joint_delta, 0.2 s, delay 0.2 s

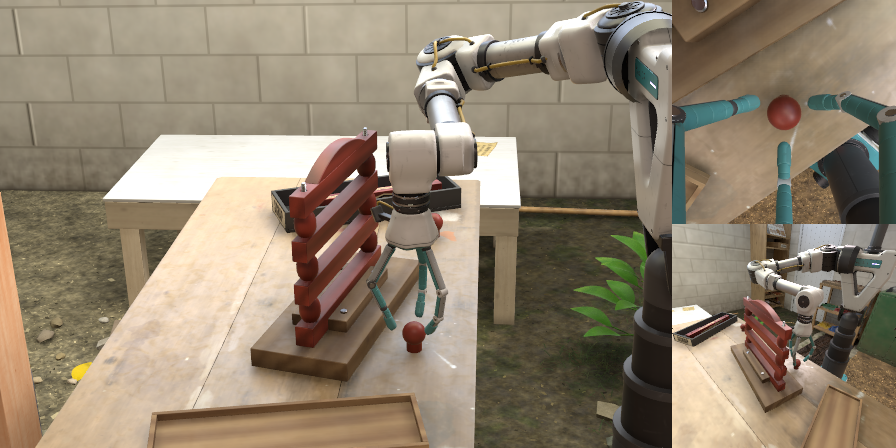R joints 75 47 -98 136 66 -85 -100, 400 -113 775, -1 0 -100, -98 -18 1, 57, tips 0 -35 200, 30 17 199, -30 18 199. Torso joints 322. Base. Camera 494 1457 1612, 2 -92 -39, -100 0 -4

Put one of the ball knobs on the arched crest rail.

R480495486485470514496501i500500500m500500500 B500500500
